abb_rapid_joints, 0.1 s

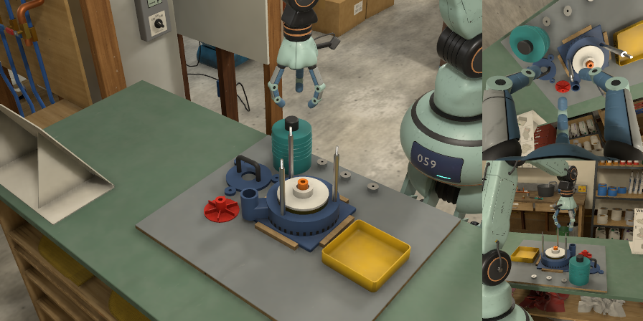R joints 27 12 97 2 66 -60, 417 -205 1140, 0 -1 -100, 84 54 0, 66, tips 0 -47 147, 32 18 147, -34 19 147. Torso joints 302. Camera 1331 507 1802, -58 -57 -58, -67 74 -6
MoveAbsJ [26.6,11.9,96.7,2.4,66.0,-60.4], vmax, fine, tool0;
g_MoveTo 65.8;
Set_thumb [0.0,-46.6,146.9];
Set_index [32.3,18.5,146.8];
Set_middle [-33.6,19.4,147.1];
Set_torso [302.2];

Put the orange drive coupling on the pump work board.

MoveAbsJ [20.8,14.4,91.6,2.2,68.3,-54.4], vmax, fine, tool0;
g_MoveTo 48.6;
Set_thumb [0.0,-34.6,146.9];
Set_index [27.3,15.5,146.8];
Set_middle [-27.7,15.4,147.1];
